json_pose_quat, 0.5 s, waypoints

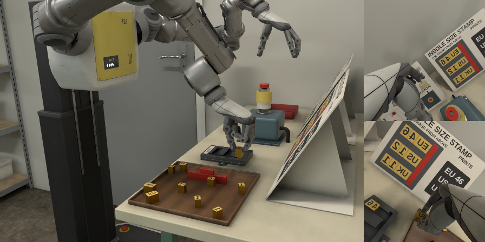R 587 -74 80, 0 0 -100, 100 7 0, 4, tips 16 35 134, 17 64 135, 7 47 71, -11 44 62. L 592 283 304, 0 0 -100, -100 0 0, 104, tips 9 10 133, 25 -112 135, 6 -113 135, -11 -113 131. Base. Camera 902 -975 435, -46 84 -28, 88 47 -4
{"right": {"position": [0.587, -0.074, 0.080], "rotation": [0.001, -0.683, -0.730, 0.001], "gripper": 0.004, "thumb": [0.016, 0.035, 0.134], "index": [0.017, 0.064, 0.135], "middle": [0.007, 0.047, 0.071], "ring": [-0.011, 0.044, 0.062]}, "left": {"position": [0.592, 0.283, 0.304], "rotation": [0.001, 0.708, -0.707, -0.001], "gripper": 0.104, "thumb": [0.009, 0.010, 0.133], "index": [0.025, -0.112, 0.135], "middle": [0.006, -0.113, 0.135], "ring": [-0.011, -0.113, 0.131]}, "base": [0.000, 0.000, 0.000]}

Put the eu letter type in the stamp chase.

{"right": {"position": [0.556, 0.008, 0.065], "rotation": [0.001, -0.706, -0.708, 0.003], "gripper": 0.000, "thumb": [0.017, 0.048, 0.130], "index": [0.019, 0.051, 0.131], "middle": [0.007, 0.048, 0.068], "ring": [-0.011, 0.047, 0.061]}, "left": {"position": [0.592, 0.284, 0.304], "rotation": [0.001, 0.708, -0.707, 0.000]}}
